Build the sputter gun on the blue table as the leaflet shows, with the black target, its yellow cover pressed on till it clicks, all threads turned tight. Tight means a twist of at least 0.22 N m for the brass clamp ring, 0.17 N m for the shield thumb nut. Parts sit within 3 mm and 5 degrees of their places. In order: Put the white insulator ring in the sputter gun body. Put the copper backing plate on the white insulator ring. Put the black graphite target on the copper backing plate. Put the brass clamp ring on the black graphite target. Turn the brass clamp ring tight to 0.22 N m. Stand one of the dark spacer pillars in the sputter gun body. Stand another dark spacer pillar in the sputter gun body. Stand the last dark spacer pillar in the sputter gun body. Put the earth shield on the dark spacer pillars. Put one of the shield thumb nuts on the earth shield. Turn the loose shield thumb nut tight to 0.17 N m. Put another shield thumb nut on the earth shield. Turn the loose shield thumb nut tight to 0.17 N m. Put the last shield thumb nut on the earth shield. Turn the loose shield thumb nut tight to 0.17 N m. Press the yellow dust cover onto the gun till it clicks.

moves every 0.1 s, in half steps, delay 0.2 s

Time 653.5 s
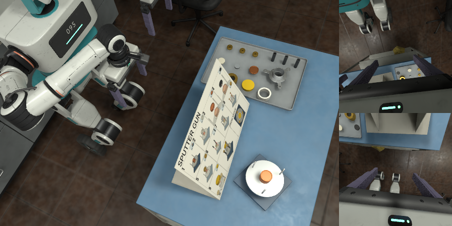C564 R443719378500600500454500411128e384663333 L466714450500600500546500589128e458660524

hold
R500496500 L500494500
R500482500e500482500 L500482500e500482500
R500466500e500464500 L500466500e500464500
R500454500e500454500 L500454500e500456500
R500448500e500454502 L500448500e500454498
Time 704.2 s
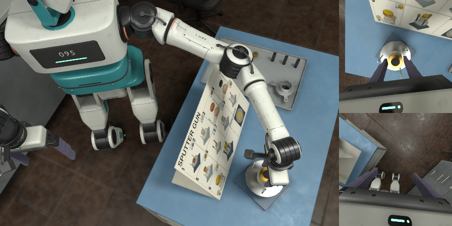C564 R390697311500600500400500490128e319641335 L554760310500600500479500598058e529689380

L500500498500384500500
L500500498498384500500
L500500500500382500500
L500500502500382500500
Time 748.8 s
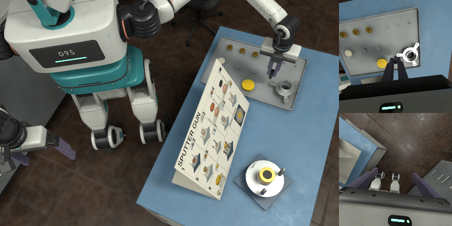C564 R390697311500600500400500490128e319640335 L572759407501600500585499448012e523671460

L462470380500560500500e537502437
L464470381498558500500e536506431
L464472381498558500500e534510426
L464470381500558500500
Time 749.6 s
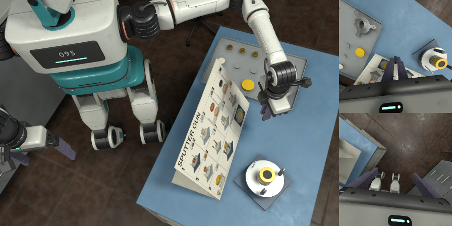C564 R390697311500600500400500490128e319640335 L555746355500600500512500401012e537673427

L464472381500558500500
L465474387498554498500
Re498500500 L470480401498548498500e487494409
L480500436498532500500
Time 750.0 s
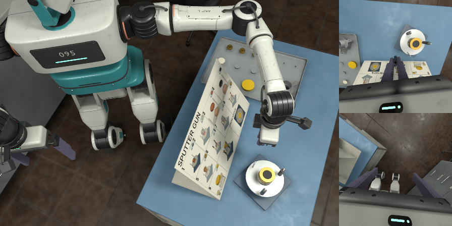C564 R390698311500600500400500490128e319640335 L548740329500600500470500405012e537675403

L490514467498516500500
L499516492
L500506498
hold
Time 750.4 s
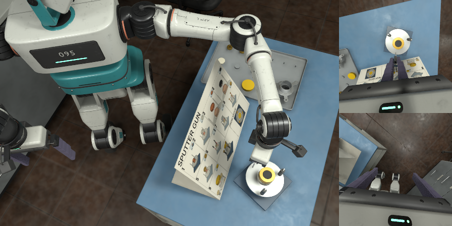C564 R390697311500600500400500490128e319640335 L545742320500600500455500411012e535675394

hold
L500506502
L500514502500500498500
L498520500
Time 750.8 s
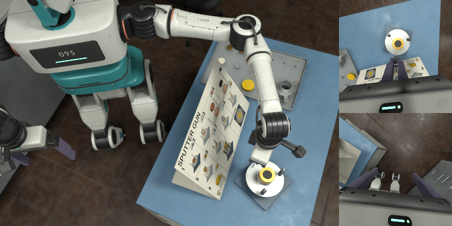C564 R390697311500600500400500490128e319640335 L545742320500600500455500411012e535675394

L498526500
L500540500
L502552500
L500558500
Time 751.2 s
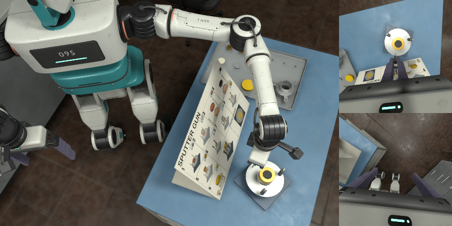C564 R390697311500600500400500490128e319640335 L545748320501600500455500411012e535676394

L500556500
L500540500
L500524500
L500510500
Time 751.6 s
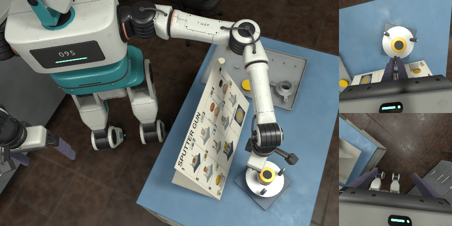C564 R390697311500600500400500490128e319640335 L545760320500600500455500411012e535679393

hold
hold
L500502500500500500512
hold
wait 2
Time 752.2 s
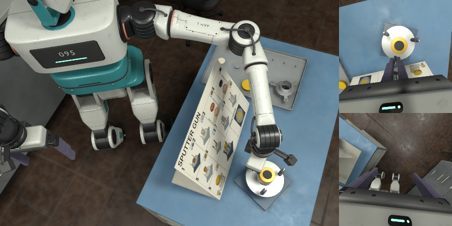C564 R390697311500600500400500490128e319640335 L545761320501600500455500411012e535679393

hold
hold
L500492500
L500476500
L500450500
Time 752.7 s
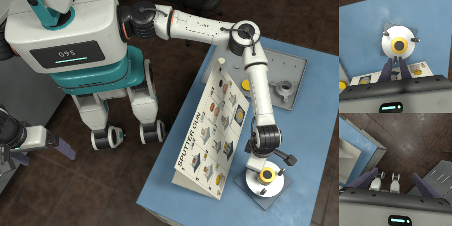C564 R390697311500600500400500490128e319640335 L545761320501600500455500411024e535679393

L500422500
L510410517500490500500
L524420548500472502500
L539454574500454502540
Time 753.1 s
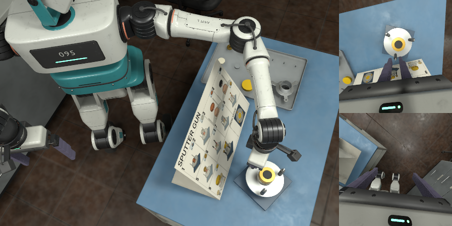C564 R390698311500600500400500490128e319640335 L545746321501600499457500410024e536676396

L547496591502444500540
L552524601502440500540
L552532603500438502540
L552532603500436502527
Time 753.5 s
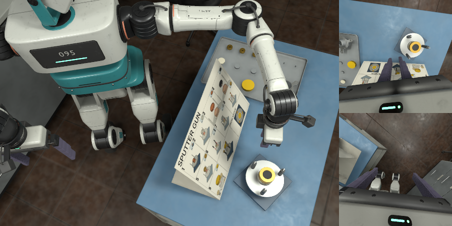C564 R390698311500600500400500490128e319640335 L555742340501600500495500400040e538674413

L552532601502438500500
L552532601502438500500e490496570
L552532603500438500500e488500566
L554532602500438500500e485498558
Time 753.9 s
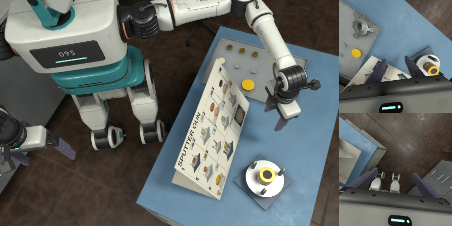C564 R390698311500600500400500490128e319641335 L566749362500600500542500409067e536673430

L554532602500438500500e484496552
L552532603500438500500
L552530601500438500500
L550532597502442500500
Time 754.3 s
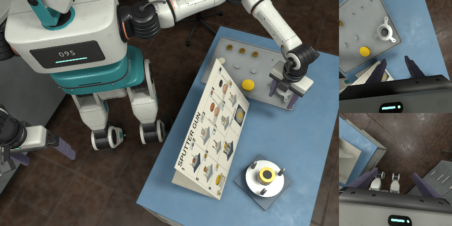C564 R390697311500600500400500490128e319640335 L578756384500600500579500439067e533672442

L544532585502448500500
L532530563500462500500e497508510
Re500508496 L518530534500480498500
L507524511
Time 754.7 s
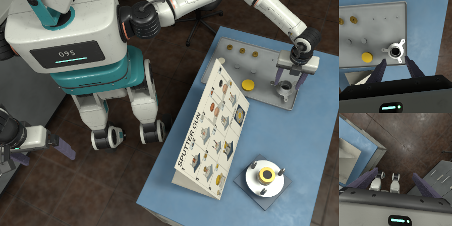C564 R390697311500600500400500490128e319640335 L587763403499600500596501473067e531672446

hold
L500502500500500500500
L500500500
hold
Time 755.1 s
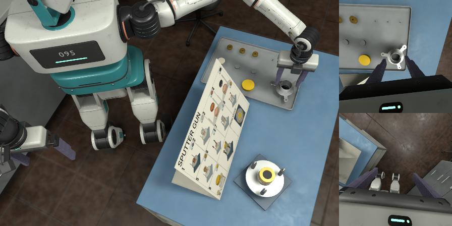C564 R390698311500600500400500490128e319641335 L588766404500600500597500476067e531673446

hold
L500508500
L500516500
L500524500
L500528500
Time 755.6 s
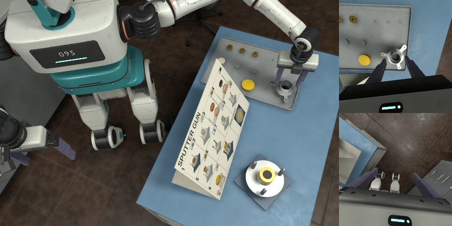C564 R390697311500600500400500490128e319641335 L588768404500600500597500476067e531673445

L502526500
L502518500
L500510500
hold
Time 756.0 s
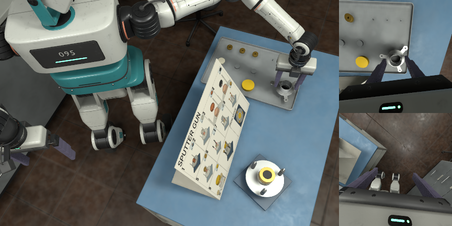C564 R390697311500600500400500490128e319641335 L588773404500600500597500476067e532674443

hold
L500500500500500500460
L500500500500500500460
L500500500500500500460
hold
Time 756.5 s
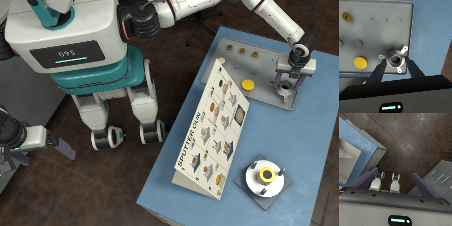C564 R390697311500600500400500490128e319641335 L588774404500600500597500476067e532674443

L500500500500500500460
L500500500500500500490
L500500500500500500490
L500500500500500500490
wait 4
L500486498
L497470490
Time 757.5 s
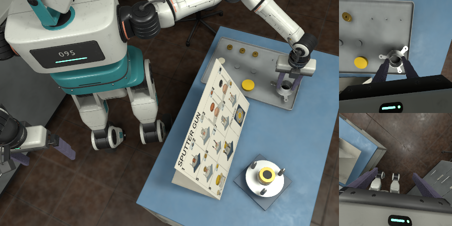C564 R390697311500600500400500490128e319641335 L588774404500600500597500476047e532674443

L486454463500502500500
L476444434500504500500
L470448413502506500500e508496479
L464456401500508500500e512506468
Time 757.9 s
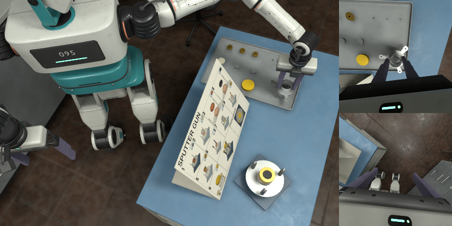C564 R390697311500600500400500490128e319641335 L586767399500600500597500475047e532672443

L461460394498508500500
L461460394500508502500
L462460396500508502500
L462462396500506500500
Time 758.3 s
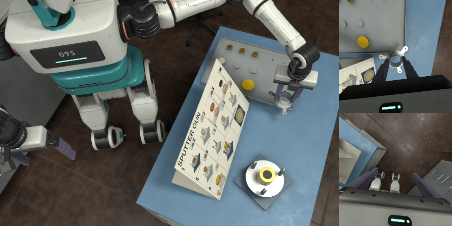C564 R390697311500600500400500490128e319641335 L579757377500600500595500470047e535673434

L462460396498506500500
L462460396498508500500
L462460396500508500500
L462460396500508500500
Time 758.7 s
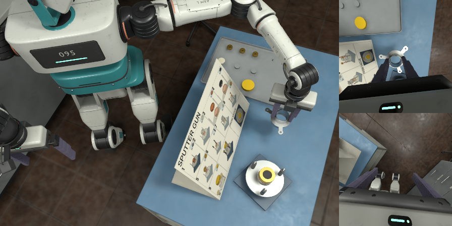C564 R390697311500600500400500490128e319641335 L570749354500600500594500465047e538674419

L461460394498508500500
Re498500500 L463460394498508498500e487492407
L464462396500506498500e480488402
L464470400500506498500e472488403
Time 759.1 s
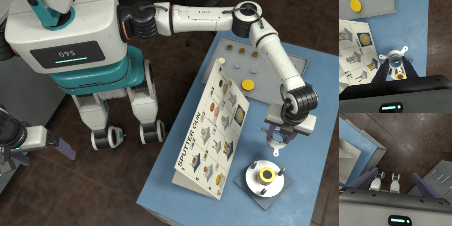C564 R390697311500600500400500490128e319641335 L562740332499600500591501459047e537674399

L468506417500506500500
L479538442498504500500
L491548471
L497538492
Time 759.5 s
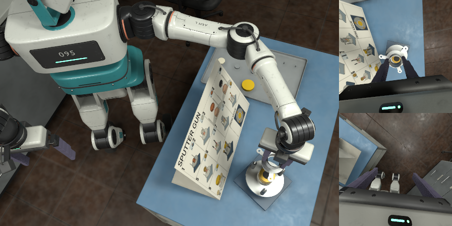C564 R389698311500600500400500490128e319641335 L555738312500600501589501455047e531674381

L500518500
L500504502
hold
hold
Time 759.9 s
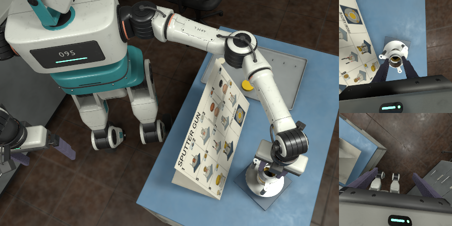C564 R390697311500600500400500490128e319641335 L554745310500600500589500455047e531676381

L500506502500502500500
L500512502
L500516502
L500516500
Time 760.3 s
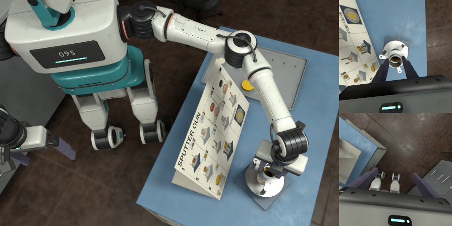C564 R390697311500600500400500490128e319641335 L554746310500600500589500454047e531676381

L500518500
L498518500
L498516500
L500512500
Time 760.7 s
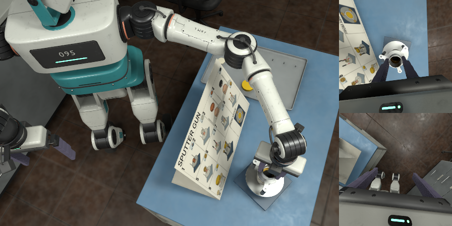C564 R390697311500600500400500490128e319641335 L554751310500600500589500454047e531678381

L500508500
hold
hold
hold
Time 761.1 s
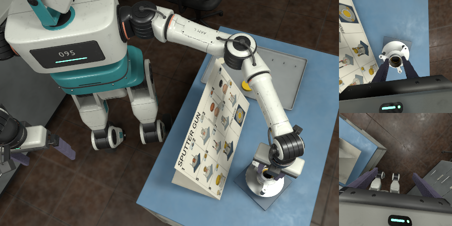C564 R390697311500600500400500490128e319641335 L554753310500600500589500454047e530678381

hold
L500502502500500500510
hold
hold
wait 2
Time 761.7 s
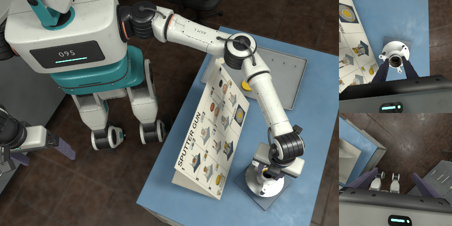C564 R390698311500600500400500490128e319641335 L554753310500600500589500454047e530678381

hold
L500498498
L500484498
L500466502
L502440514
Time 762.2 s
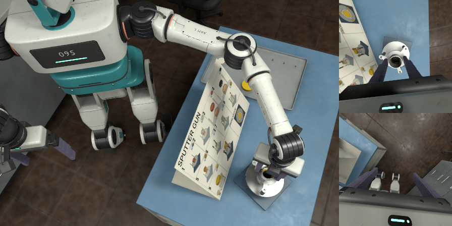C564 R390697311500600500400500490128e319641335 L554753310500600500589500454057e530678381

L502424534500496500488
L506450570500492500500
L508488602502490500500
L510516618502490500500
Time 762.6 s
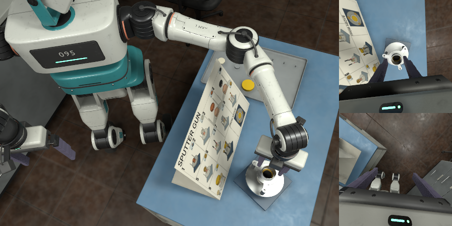C564 R389698311500600500400500490128e319641335 L554740315500600499590499456055e534674391

L508528618500488502500
L508532618500488502500
L510530618502488502500
L510530618502488502500e490494604
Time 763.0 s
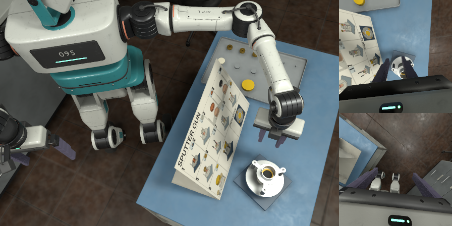C564 R390697311500600500400500490128e319641335 L556743340501600499593499463045e538674416

L508530618500488502500e482496603
L508530616500490502500e473496600
L508530616500490502500e468492590
L510530616502488502500e464492585
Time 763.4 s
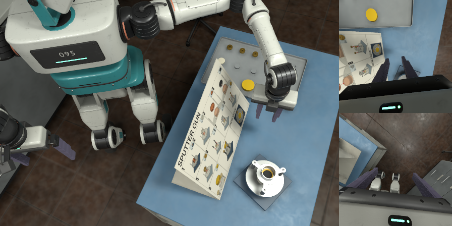C564 R390697311500600500400500490128e319641335 L558750366501600500596499472045e534673439

L510528618502488500500e459492579
L508528618500488500500e453492578
L508528616500488500500e450494572
L510528616500488500500e451494562
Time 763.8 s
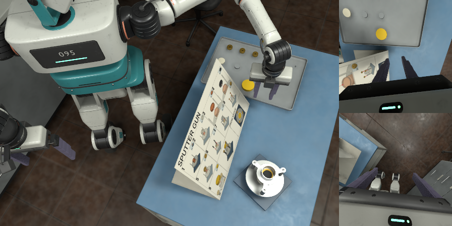C564 R390698311500600500400500490128e319641335 L560755388500600500598500479045e527671453

L510530616500490500500e450496556
L510530616502490500500e451500550
L510528616502488500500e453502544
L510528616500488500500e456496537
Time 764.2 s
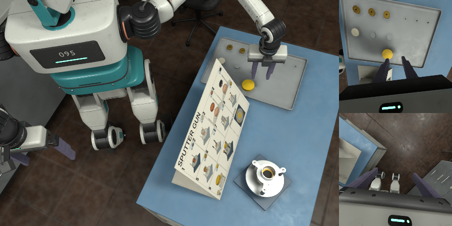C564 R390697311500600500400500490128e319641335 L562763416500600500599500488045e513670471

L508530616500488502500e470472522
L507532608500488500500e487456506
L507532596502490500500e498462496
L507530562e509476489
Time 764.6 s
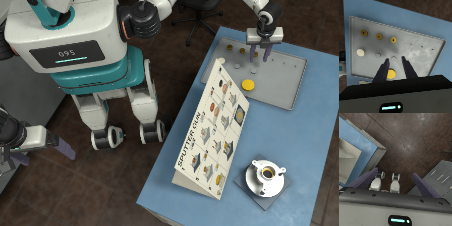C564 R390697311500600500400500490128e319641335 L564769442499600500600501497045e507666476

L503528528e516484484
L501516508
L500504502
L500500500500498498500
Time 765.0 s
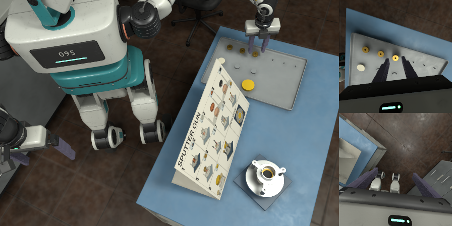C564 R390697311500600500400500490128e319642335 L565776453499600500600501501045e509662473

hold
hold
L500512498
L500522498
